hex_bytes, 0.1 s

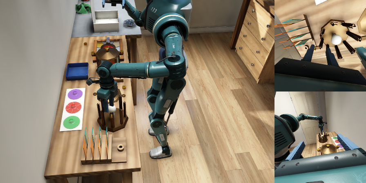R -146 645 1457, 3 7 -100, -100 -8 -3, 110. L -135 862 806, 1 99 -14, 42 12 90, 40. Base. Camera 1033, 0 69 73, 100 0 0

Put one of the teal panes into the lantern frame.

8008008008008008000007EE790819849800597AAF800800800
